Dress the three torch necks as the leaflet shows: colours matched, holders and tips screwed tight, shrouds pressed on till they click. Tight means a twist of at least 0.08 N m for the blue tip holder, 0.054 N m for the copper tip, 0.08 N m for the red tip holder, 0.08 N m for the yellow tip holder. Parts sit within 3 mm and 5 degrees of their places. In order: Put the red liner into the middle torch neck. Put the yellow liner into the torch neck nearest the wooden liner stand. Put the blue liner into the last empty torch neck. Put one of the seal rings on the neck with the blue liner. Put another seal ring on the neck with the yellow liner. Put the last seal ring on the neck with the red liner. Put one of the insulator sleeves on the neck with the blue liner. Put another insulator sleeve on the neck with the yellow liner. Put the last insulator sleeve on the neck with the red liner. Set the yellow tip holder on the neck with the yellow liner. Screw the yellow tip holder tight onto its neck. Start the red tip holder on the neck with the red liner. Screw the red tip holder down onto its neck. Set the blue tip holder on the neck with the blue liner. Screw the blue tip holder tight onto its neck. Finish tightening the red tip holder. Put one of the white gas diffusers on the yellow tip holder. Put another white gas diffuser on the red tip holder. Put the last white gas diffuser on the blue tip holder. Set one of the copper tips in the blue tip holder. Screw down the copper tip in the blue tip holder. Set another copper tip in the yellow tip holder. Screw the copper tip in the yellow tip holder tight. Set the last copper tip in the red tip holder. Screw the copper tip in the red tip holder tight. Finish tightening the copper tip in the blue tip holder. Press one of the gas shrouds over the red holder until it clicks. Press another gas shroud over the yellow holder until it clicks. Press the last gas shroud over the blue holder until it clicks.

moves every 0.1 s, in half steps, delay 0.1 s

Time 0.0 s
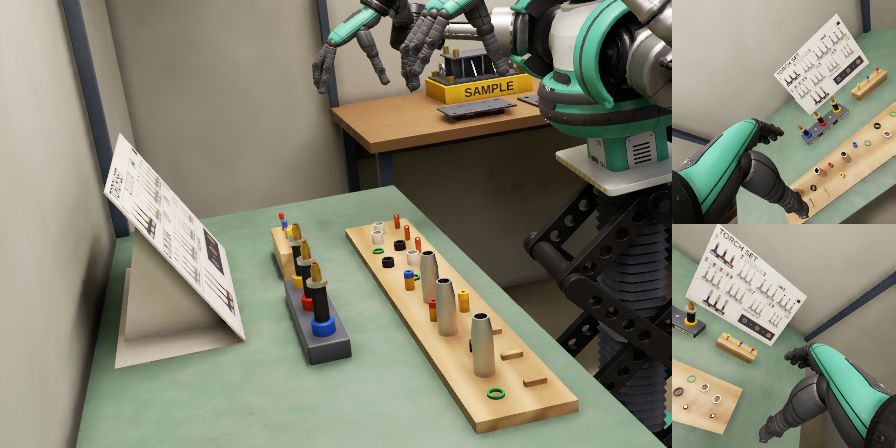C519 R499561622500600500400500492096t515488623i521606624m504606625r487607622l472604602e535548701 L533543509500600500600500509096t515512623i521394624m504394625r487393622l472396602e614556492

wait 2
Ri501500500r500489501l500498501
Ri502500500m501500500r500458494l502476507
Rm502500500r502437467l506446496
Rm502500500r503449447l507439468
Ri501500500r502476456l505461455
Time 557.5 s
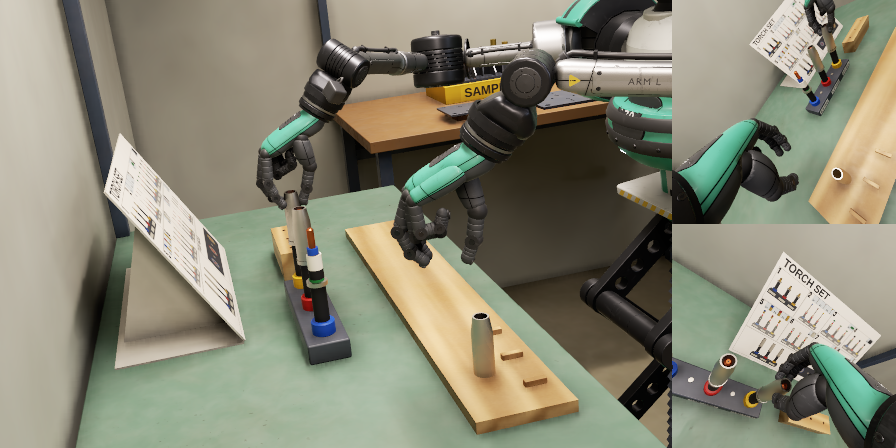C519 R470591548499600499400499496017t514530624i523561625m506562625r490543556l478542551e539556623 L520586462500600500595500470034t515478624i524429625m506429625r490460566l479461559e623546431

R500522500
R500526500
R500500500501500498500
R500498500
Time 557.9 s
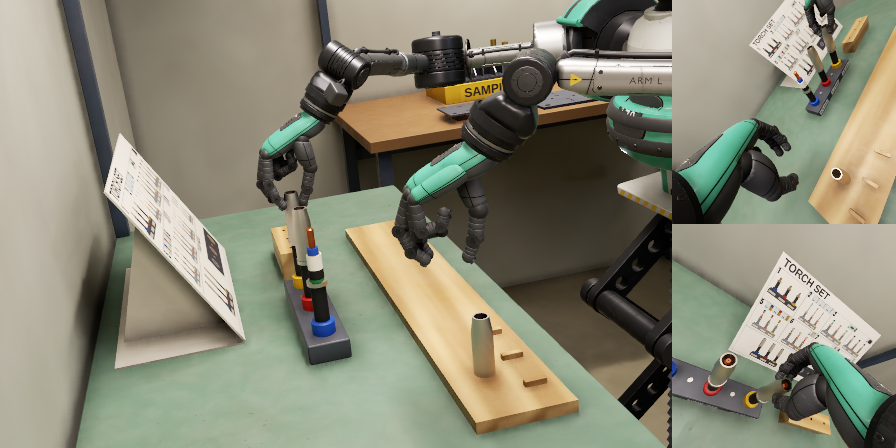C519 R470591548498600498400498496017t514530624i523561625m506563625r490543556l478542551e539557623 L521586462500600500595500470034t515478624i524429625m506429625r490460566l479461559e623546431

hold
Rt503524491m500489495
hold
hold
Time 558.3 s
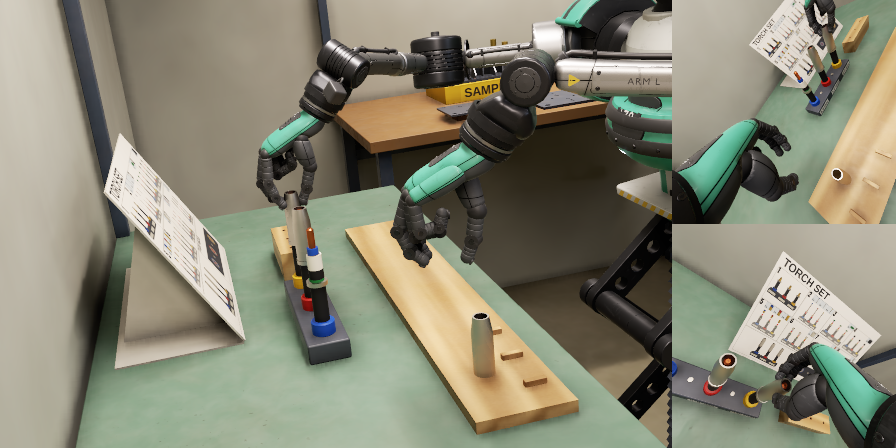C519 R470591548499600499400499496017t514530624i523561625m506562625r490543556l478542551e539557623 L520586462500600500595500470034t515478624i524429625m506429625r490460566l479461559e623546431

R502496501501500498500
R502492501
hold
hold
hold
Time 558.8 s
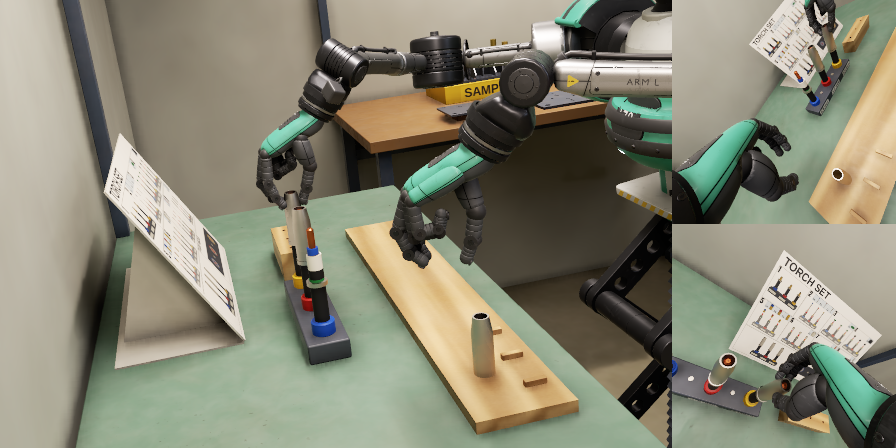C519 R470591548500600499400500496017t514530624i523561625m506563625r490543556l478542551e539556622 L520586462500600500595500470034t515478624i524429625m506429625r490460566l479461559e623546431

R500496500t501512497i499494498m500494498
Rt500499500i500499500m500499500
Ri500501500m500501500
Rt500499500i500502500m500502500
Rt500499500i500502500m500503500
Rt500498500i500503500m500503500
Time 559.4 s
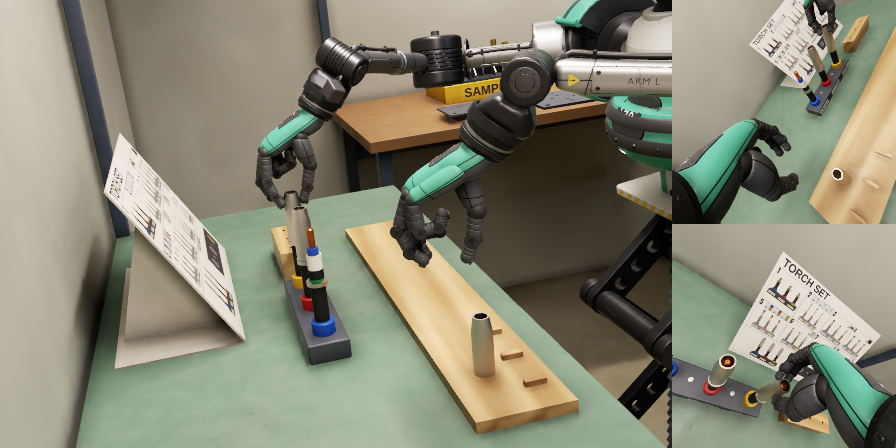C519 R470590548499600499400499496021t514528624i523563626m506564625r490543556l478542551e539556622 L520586462500600500595500470034t515478624i524429625m506429625r490460566l479461559e623546431

Rt501494500i500508500m500506500r500498504l501498502
Rl500499503
Rm500504500r500498507l501498506
Rt500499500
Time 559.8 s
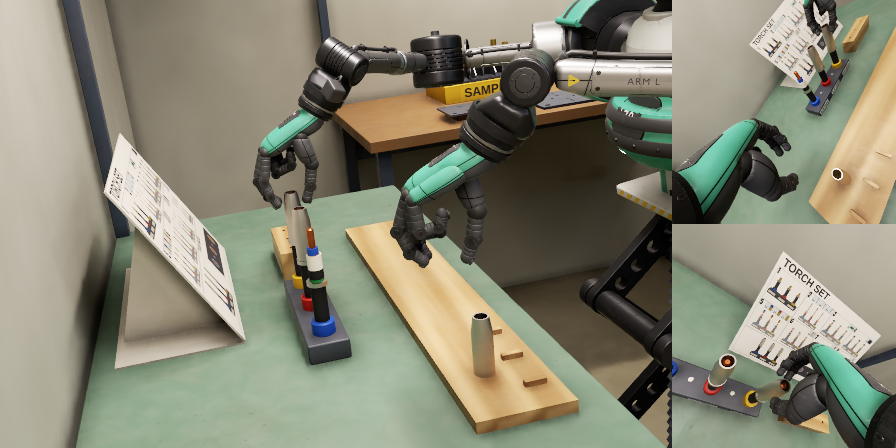C519 R470591548500600499400500496033t515523624i524571626m506570625r490541559l478540554e539556622 L520586462500600500595500470034t515478624i524429625m506429625r490460566l479461559e623546431

R502498501r500500503l500500503 L502500501
R502486501r500500502l500500502 L505506504
R502470501500498500500r500500502l500500502 L512516509
R503458508500496500500r500500502 L525530520
